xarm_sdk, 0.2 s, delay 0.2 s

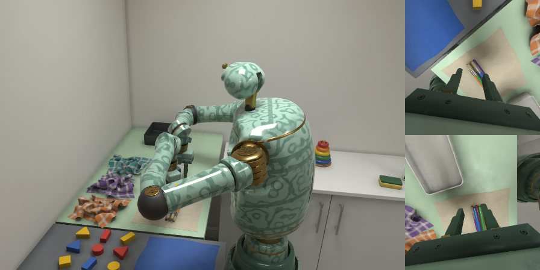R 384 -58 86, 0 0 -100, -100 0 0, 40. L 384 140 111, 1 0 -100, 66 -75 0, 46. Base. Camera 110 1235 857, 13 -91 -40, -99 -15 3
right.set_servo_cartesian([384.1, -58.1, 85.5, -179.8, 0.0, -89.9])
right.set_gripper_position(309)
left.set_servo_cartesian([384.1, 140.2, 111.3, 179.7, -0.4, 41.1])
left.set_gripper_position(355)
base.move(0.0, 0.0, 0.0)

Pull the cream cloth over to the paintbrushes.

right.set_servo_cartesian([384.4, -71.0, 83.5, -179.8, -0.1, -89.9])
left.set_servo_cartesian([385.9, 110.0, 94.4, 179.5, -0.5, 72.1])
left.set_gripper_position(320)
base.move(0.1, -0.1, 0.0)
